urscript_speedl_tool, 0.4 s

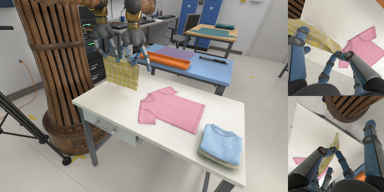R -218 321 897, 3 100 3, 68 -4 73, 0, tips 0 -9 179, 124 0 174, 0 10 179, -116 0 177. L -38 319 796, 3 100 3, 68 -4 73, 0, tips 0 8 179, 116 0 177, 0 -10 181, -116 0 177. Base. Camera 1231, 4 57 82, 100 -6 0

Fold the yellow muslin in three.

speedl(in_tool([-0.011, -0.052, 0.050, -0.16, 0.00, 0.00]), a=5) # right
rq_move(255) # right
set_thumb([0.000, 0.000, 0.000]) # right
set_index([0.000, 0.000, 0.000]) # right
set_middle([0.000, 0.000, 0.000]) # right
set_ring([0.000, 0.000, 0.000]) # right
speedl(in_tool([-0.012, -0.051, 0.052, -0.17, 0.00, 0.00]), a=5) # left
rq_move(255) # left
set_thumb([0.000, 0.000, 0.000]) # left
set_index([0.000, 0.000, 0.000]) # left
set_middle([0.000, 0.000, 0.000]) # left
set_ring([0.000, 0.000, 0.000]) # left
set_base([0.000, 0.000, 0.000])
